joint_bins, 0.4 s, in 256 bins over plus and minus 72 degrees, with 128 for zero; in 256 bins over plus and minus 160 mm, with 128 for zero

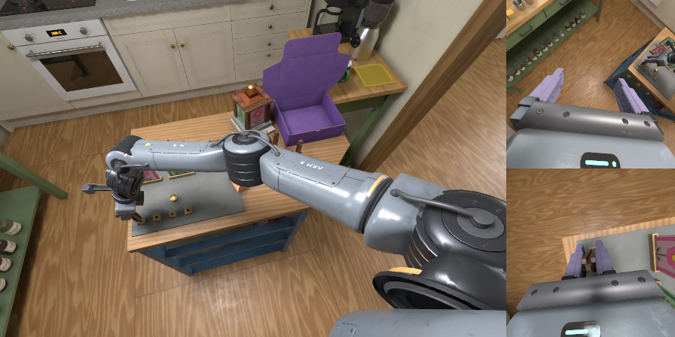R joints 69 8 -75 42 -58 -12 -117, 677 -24 107, 27 32 -91, 76 -65 0, 21. L joints 28 115 -2 134 -61 9 -47, 429 400 488, 64 -4 -77, -8 -100 -2, 94. Torso joints 706. Base. Head -54 59. Camera 200 -55 804, 30 -42 -86, -81 -59 0

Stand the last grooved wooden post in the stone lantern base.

125 148 134 161 121 118 144 26 128 128 128 128 128 128 128 255 128 128 128 128 128 128
